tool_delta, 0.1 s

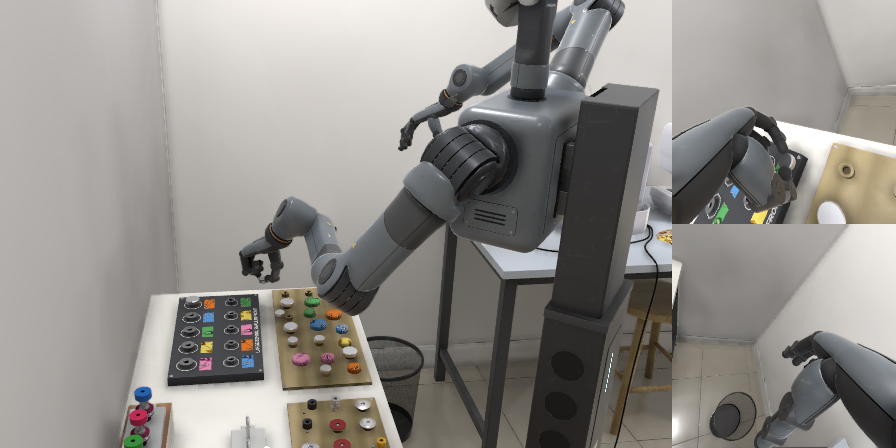R 242 511 1814, 0 100 0, -84 0 54, 96, tips 17 -13 122, 29 106 123, 6 107 125, -18 107 121. L -166 757 1506, 0 100 -1, 88 0 -48, 7, tips 17 -29 108, 25 -62 109, 6 -44 67, -13 -42 60. Base. Camera 818, 1 37 93, 100 -2 0

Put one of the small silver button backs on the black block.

R500500500 L462469503500500500493t502489495i499510494m500499499r500500498 B500500500
